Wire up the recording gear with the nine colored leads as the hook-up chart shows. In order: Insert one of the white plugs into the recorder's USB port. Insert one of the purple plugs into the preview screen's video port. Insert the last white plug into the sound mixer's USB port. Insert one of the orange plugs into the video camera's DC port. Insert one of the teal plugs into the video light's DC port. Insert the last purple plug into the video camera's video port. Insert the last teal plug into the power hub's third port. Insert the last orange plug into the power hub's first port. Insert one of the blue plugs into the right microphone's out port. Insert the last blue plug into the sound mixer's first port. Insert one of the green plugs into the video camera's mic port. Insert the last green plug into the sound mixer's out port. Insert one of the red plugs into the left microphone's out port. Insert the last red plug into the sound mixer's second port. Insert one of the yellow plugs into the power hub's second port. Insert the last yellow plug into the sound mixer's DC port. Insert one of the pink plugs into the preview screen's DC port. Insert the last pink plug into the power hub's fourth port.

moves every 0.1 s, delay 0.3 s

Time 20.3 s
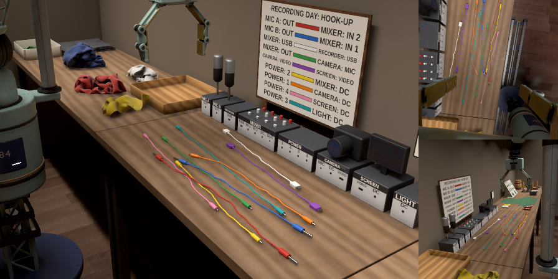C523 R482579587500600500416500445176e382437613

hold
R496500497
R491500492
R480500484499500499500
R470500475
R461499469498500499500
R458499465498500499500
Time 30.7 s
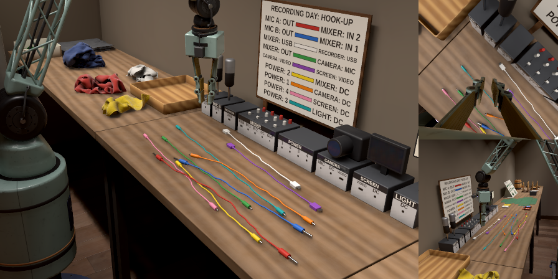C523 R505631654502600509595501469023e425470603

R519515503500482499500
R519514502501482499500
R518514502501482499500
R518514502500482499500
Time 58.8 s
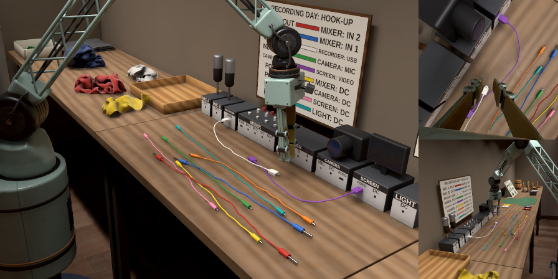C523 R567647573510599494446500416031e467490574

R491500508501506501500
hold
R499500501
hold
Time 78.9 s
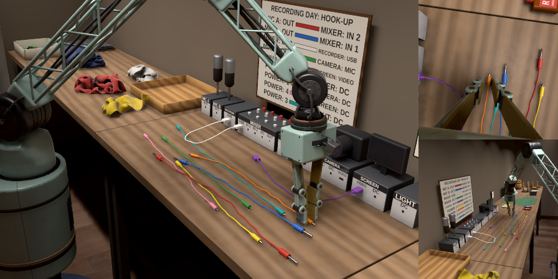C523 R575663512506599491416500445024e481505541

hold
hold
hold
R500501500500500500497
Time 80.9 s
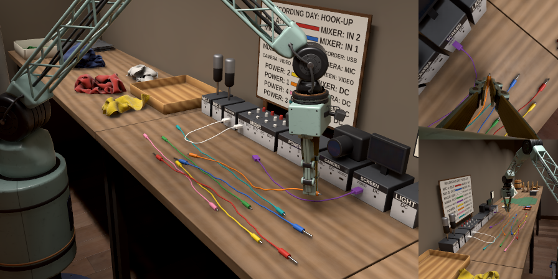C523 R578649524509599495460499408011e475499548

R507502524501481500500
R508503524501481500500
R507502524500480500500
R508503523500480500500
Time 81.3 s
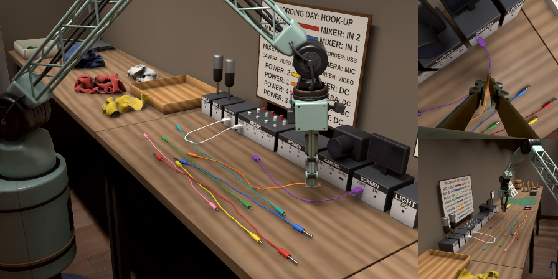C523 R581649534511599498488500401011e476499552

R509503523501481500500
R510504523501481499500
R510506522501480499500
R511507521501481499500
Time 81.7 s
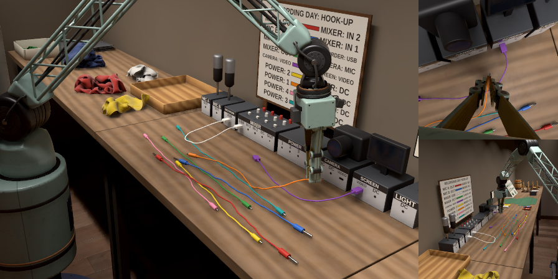C523 R584650544510600501517499401011e479501555

R512508518501483500500
R511507514501486500500
R510508510501491500500
R509507507
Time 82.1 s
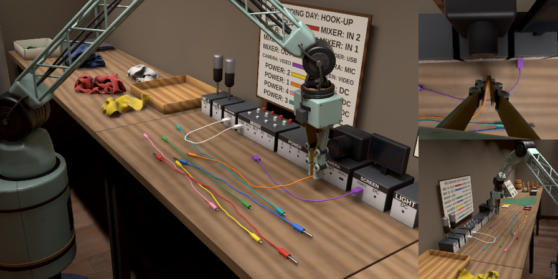C523 R589653553509599504543500410011e482504559

R506504504500499499500
R504501502
hold
hold
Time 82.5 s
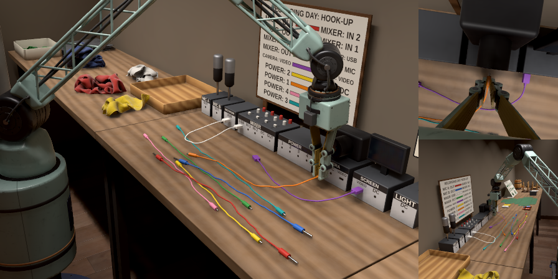C523 R593656558508600506556501417011e487509560

hold
hold
R501500501
R503500502
R504501503
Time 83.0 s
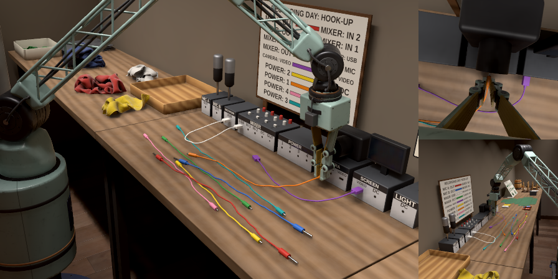C523 R594656558509599506556500417011e487509561

R504501503
R504500503
R504499503
R504500503
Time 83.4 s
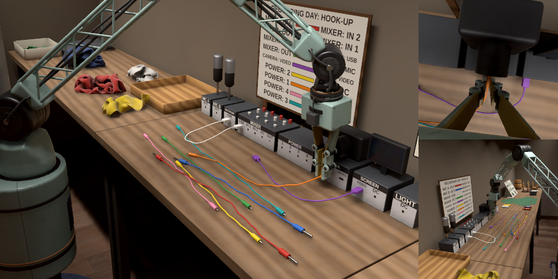C523 R595656559509599506556500417011e488510561

R505500503
R506500503
R507500504501501498500
R507500504
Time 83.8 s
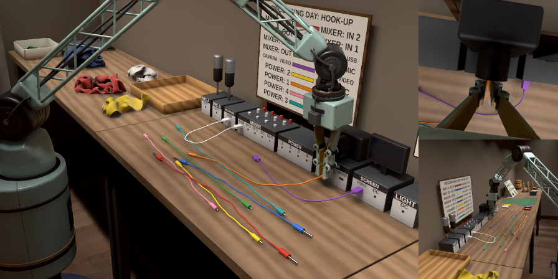C523 R596656560508599506556500417011e489511562

R506500504501500497500
R507500504
hold
hold
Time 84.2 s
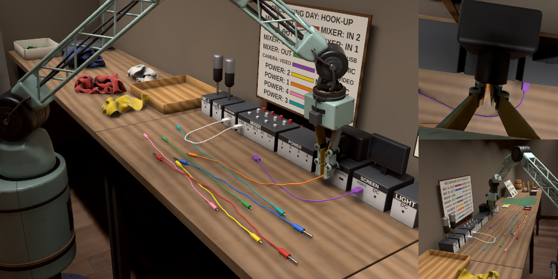C523 R597656561509599506556500417011e489511562

R503500501501500499500
R500500499500500500500
R499500498
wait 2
R500500500500500501512
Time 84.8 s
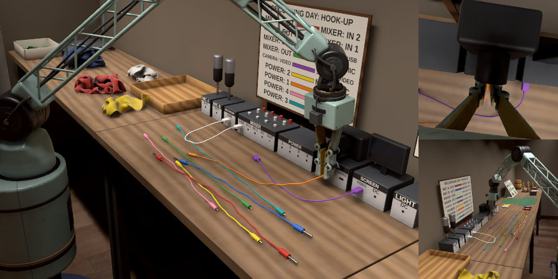C523 R597656561508599506556500417011e489511562

R500500501
hold
R500500500
hold
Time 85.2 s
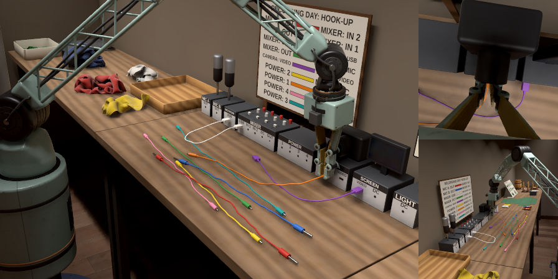C523 R597656561509599506556500417012e489511562

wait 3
R498493499
R496484497500501500500
R491476493500506499500
R488475489500511500500
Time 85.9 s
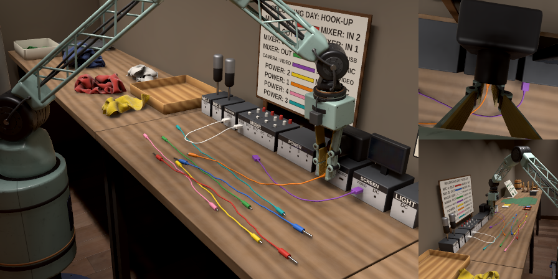C523 R597656561508599506556500417023e489511562

R485480487500515500500
R485488485500518501500
R485496484500520501500
R485499484500521501500
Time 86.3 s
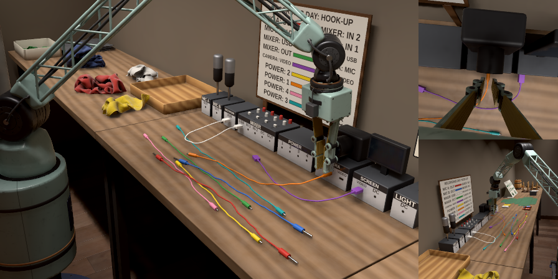C523 R594648558510599505549500413023e484505561

R485501484500520501500
R485501484499520501500
R485502484499520501500
R484502484500520501500
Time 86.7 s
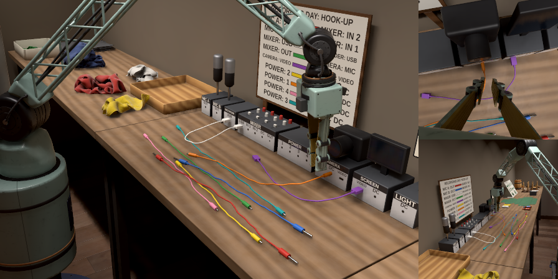C523 R588645552511599503523500403023e478500559

R485502483500520500500
R484501483499520500500
R484501484499520501500
R485501485500520501500
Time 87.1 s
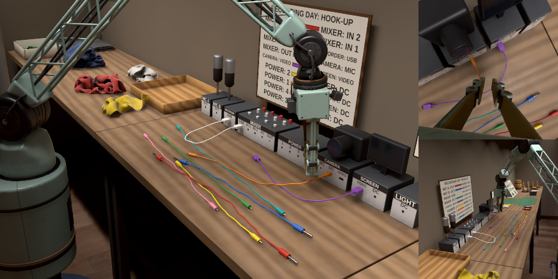C523 R582646545511599500494501400023e475497557

R485502484500519501500
R484501484499519501500
R485502483499520501500
R485502484499520501500
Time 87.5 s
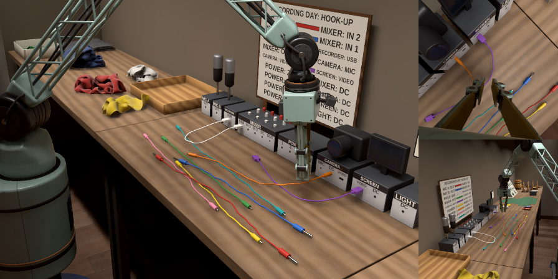C523 R575646538510599497465501406023e471494555

R485501484500520500500
R485501485500520500500
R484502483500520501500
R486502484499519501500
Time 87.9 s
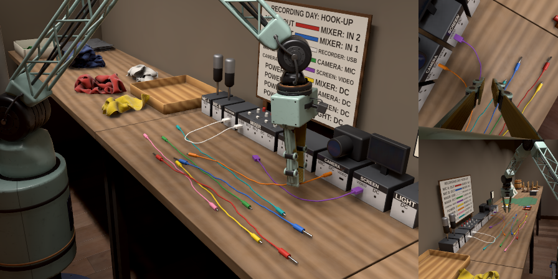C523 R569647531509599494440500420023e468492552

R487501487499516501500
R489501490499513501500
R492501492500509501500
R495500494500505501500
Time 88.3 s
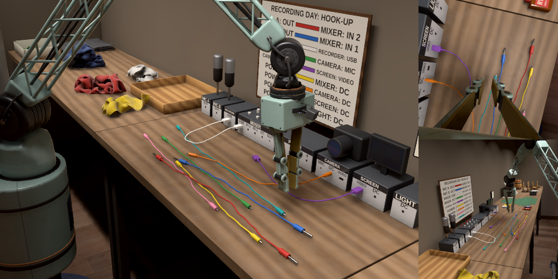C523 R562648525507599492420501440023e466490550

hold
R500500499
hold
hold
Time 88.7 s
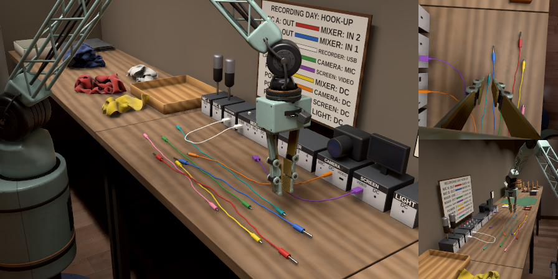C523 R559648521505599491412500452023e465490548

R500507501500501500500
R499514502
R499523502500501500500
R499526502500501500500
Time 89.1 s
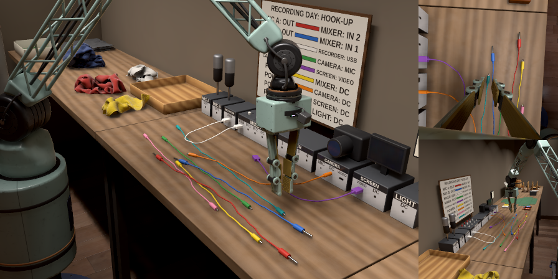C523 R559648521505599491412500453023e465490548

R500523502
R499515501
R499506501
hold
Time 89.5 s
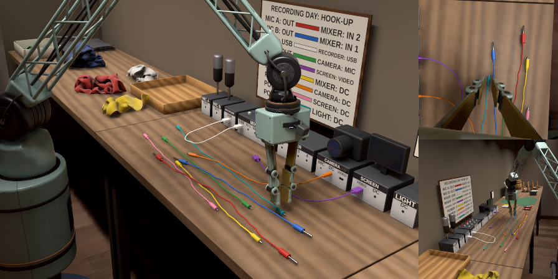C523 R558658522504600491411500454023e469493548

R500500500
hold
hold
hold
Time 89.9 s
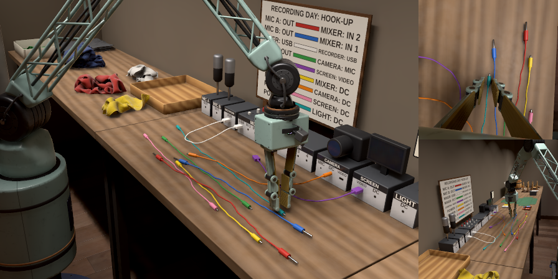C523 R558660522505599491411500454023e471495548

R500501500
R500503500
R500505500
R500506500
R500505500
hold
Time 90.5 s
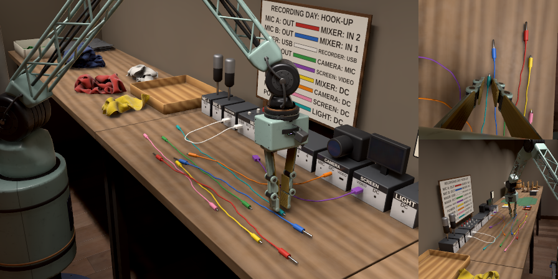C523 R558661522505599491411500454023e471495548

hold
hold
R502500501
R504500502
R506500503
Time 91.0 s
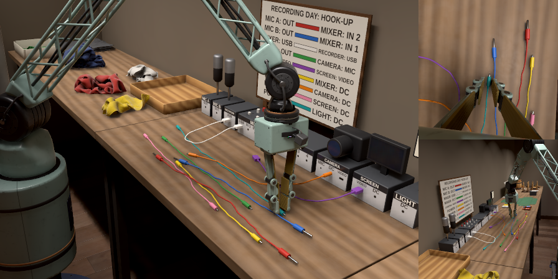C523 R558662522505599491411500454023e472496547

R506500503
R505500503
R504501503
R503502502
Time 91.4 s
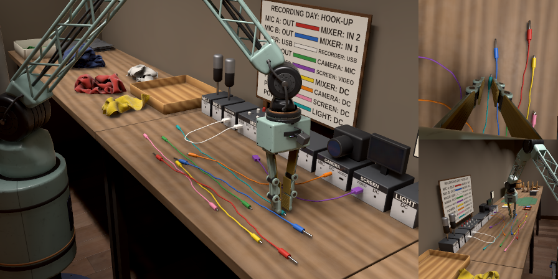C523 R560662523504599491411500454023e473496548

R501504500
R500503500
R500502500
hold
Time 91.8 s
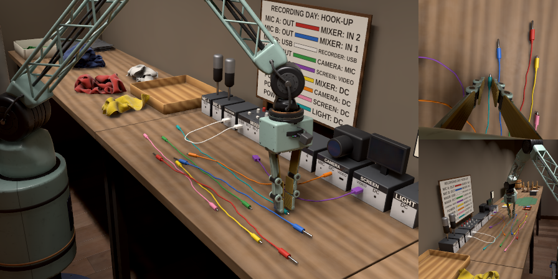C523 R562663524504599491411500454023e474497548

hold
hold
R500501500500500500486
hold
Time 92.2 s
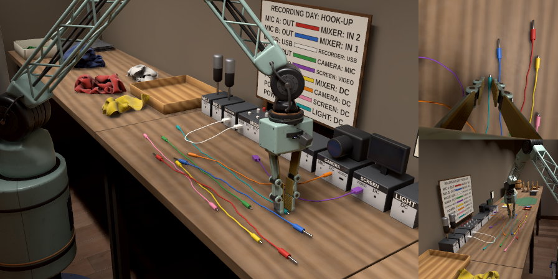C523 R562664524505599491411500454023e474498548

hold
hold
hold
hold
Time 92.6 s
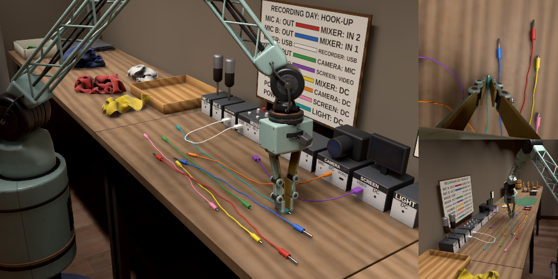C523 R562664524505599491411500454012e474498548

R500500500500500500497
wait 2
R500492500500498500494
R500484500500495500494
R502475499500489499495
R506473498500484500500
R513475495500482500500
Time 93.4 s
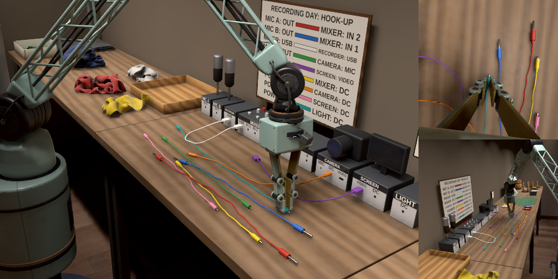C523 R562662524505599491412500452011e474497548

R521482492500481500500
R527489489500481500500
R529494489500481500500
R529498489500481499500
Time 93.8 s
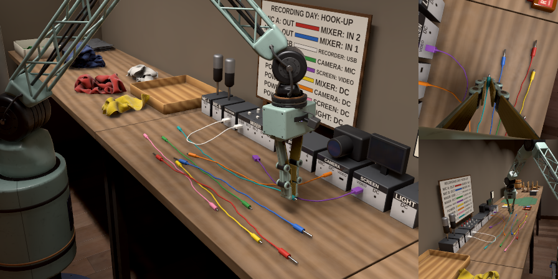C523 R565652523507599492425500434011e469493548

R530499489500481499500
R530500489500481498500
R530502489499481498500
R529502488499481498500
